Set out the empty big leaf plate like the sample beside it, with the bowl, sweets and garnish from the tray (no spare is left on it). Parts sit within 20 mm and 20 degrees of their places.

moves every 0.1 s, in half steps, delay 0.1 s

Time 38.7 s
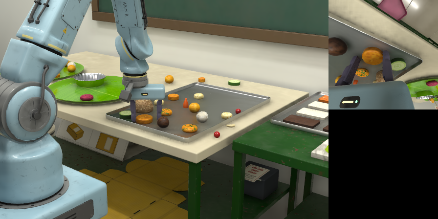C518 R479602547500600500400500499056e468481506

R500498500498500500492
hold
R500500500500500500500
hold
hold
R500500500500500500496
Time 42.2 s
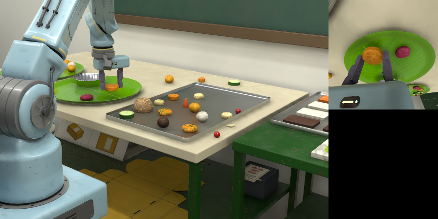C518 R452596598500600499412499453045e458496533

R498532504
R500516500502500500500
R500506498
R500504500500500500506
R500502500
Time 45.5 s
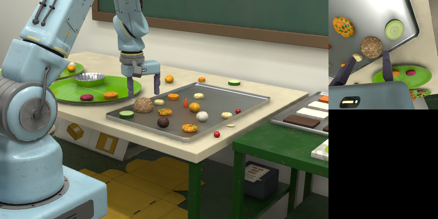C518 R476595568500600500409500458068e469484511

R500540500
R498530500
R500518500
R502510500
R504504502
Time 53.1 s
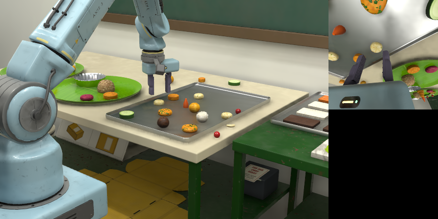C518 R490593582500600500410500456042e476493518

R500528500
R500534500
R500530500
R500524500
R500514502
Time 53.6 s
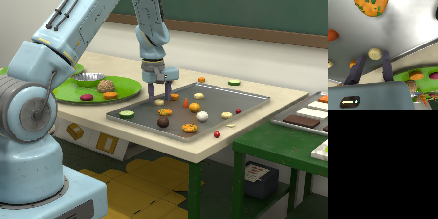C518 R490601582500600500410500456042e478497521

R502506502
R506502502
R506500502
hold
hold
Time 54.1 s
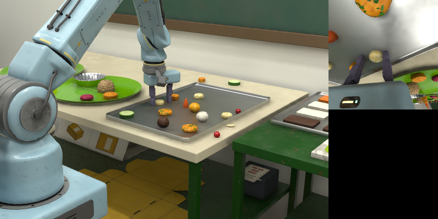C518 R491602583500600500410500456042e479498522

R498500500500500500492
hold
hold
hold
R502500500500500500496
hold
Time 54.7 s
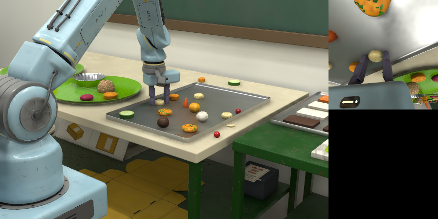C518 R491602583500600500410500456031e479498522

hold
hold
R500498500
R500494500
R500488500
R500476500
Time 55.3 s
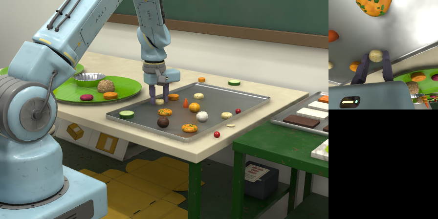C518 R491601583500600500410500456031e478497521

R500468500
R500470500
R500478500
hold
hold
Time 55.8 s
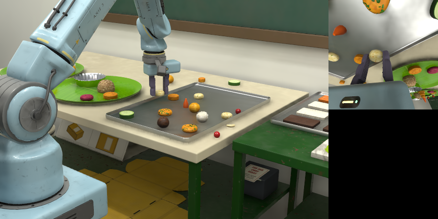C518 R491594583500600500410500456031e477494519

R500500500
hold
R498498502
R491492509500502500500
R481484519
R462482536500502500500
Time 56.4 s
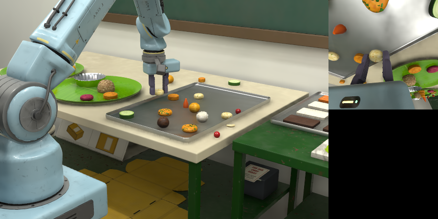C518 R490593584500600500410500457031e475494520

R447484551500504500500
R434486562500504500500e472514538
R430488566500506500500
R428490568500506500500
R428492568500506500500
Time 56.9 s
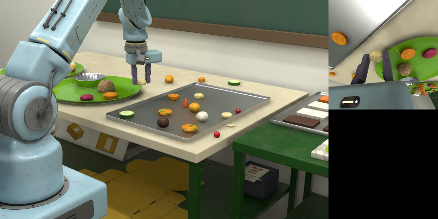C518 R471588601500600500408500461031e466497530

R428492568500506500500
R428494568500504500500
R428494568500504500500
R430494566500506500500
R428496566500506500500
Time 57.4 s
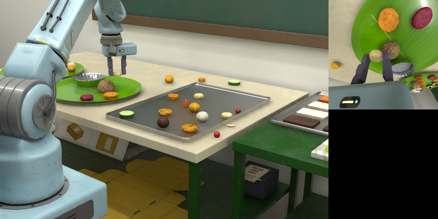C518 R451586620500600500406500466031e454506543

R428498568500504500500
R428504568500504500500
R432514564502506500500
R453536545
R479552521
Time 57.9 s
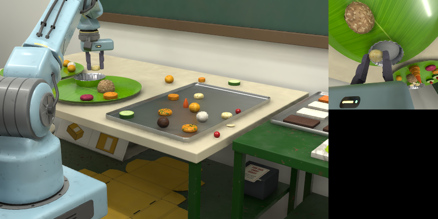C518 R433590636500600500405500470031e440523556

R494554508
R498542502
R500526500
R500512500
R500506498
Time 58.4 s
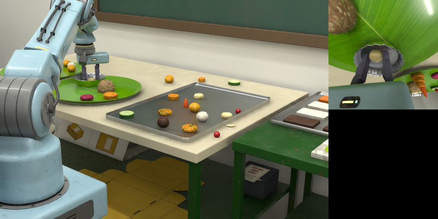C518 R432599637500600500405500470031e440528558

R500504498500500500506
hold
hold
hold
hold
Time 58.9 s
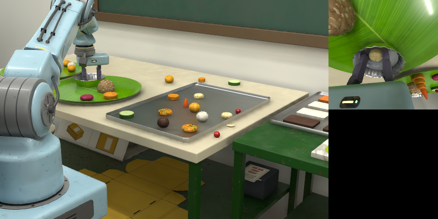C518 R432600637500600500405500470037e440527558

hold
R498498500
R496496500
R498486500
R502472498
R509454487500504500500
R521446475500510500515
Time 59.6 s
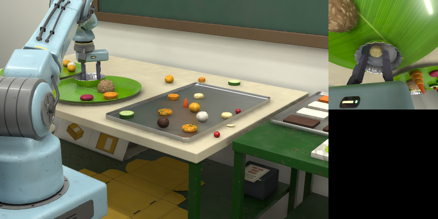C518 R433592635500600500404500472037e440523556

R541458453500518500500
R558480434498526500500
R568492424498528502500e553432447
R567496422500528500500e551438445
R565500422500528500500
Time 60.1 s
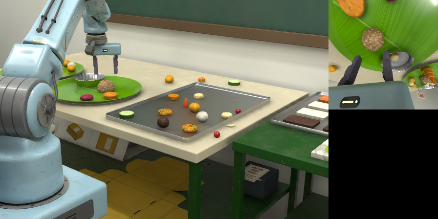C518 R450588616500600500400500496052e452505543

R564500424500528500500
R566500424500530500500
R566500424498528500500
R566502424498528500500
R566502424500528500500
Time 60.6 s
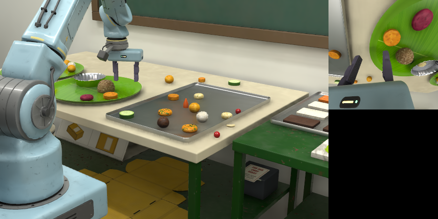C518 R466588598499600500402499521052e460493529

R565500422500528500500
R565502422500528500500
R566504424500528500500
R566506424498528500500
R556508433498526500500
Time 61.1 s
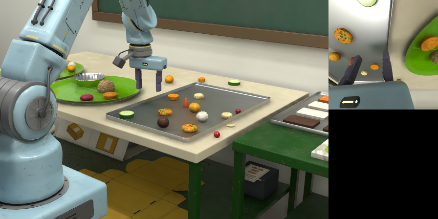C518 R485589577499600500411499546052e466486517

R551510441500522500500
R539514456500516500500
R526518468498512500500
R513516485
R504512494
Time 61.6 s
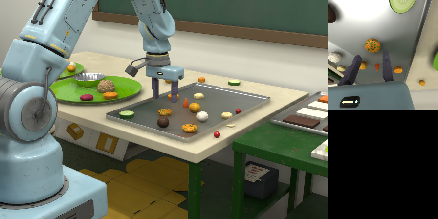C518 R494593566499600500419499558052e469485513

R500506500
hold
hold
hold
R498514500
R498528500
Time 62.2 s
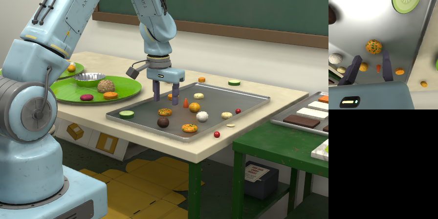C518 R494595566499600500419500558052e470486514

R500534500
R500530500
R500522500
R502512500
R504506496
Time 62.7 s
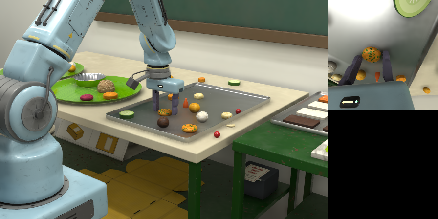C518 R494602566499600500419500558052e472490517

R506502496
hold
hold
R500500500500500498493
hold
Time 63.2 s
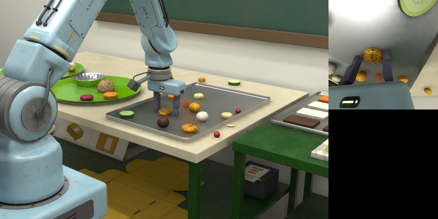C518 R495602566500600500419500558051e472490517

hold
hold
R500500500500500500495
hold
hold
